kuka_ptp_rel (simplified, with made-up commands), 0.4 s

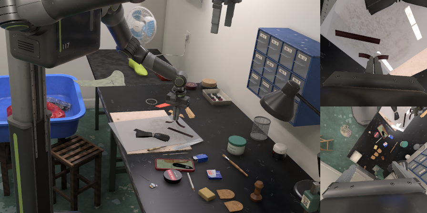R joints 113 -12 13 25 -114 38, 602 122 656, 0 0 -100, 0 100 0, 110. L joints -10 43 69 48 -66 75, 294 573 50, 0 0 -100, -100 -5 0, 2. Torso joints 894. Camera 967 -1003 928, -39 81 -43, 88 47 9

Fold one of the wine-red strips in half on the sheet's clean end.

R: PTP_REL {A1 0.96, A2 0.06, A3 -2.13, A4 0.22, A5 1.13, A6 -0.54}
L: PTP_REL {A1 -4.18, A2 6.54, A3 11.18, A4 4.43, A5 -4.43, A6 6.76}
L: GRIP(4.5)
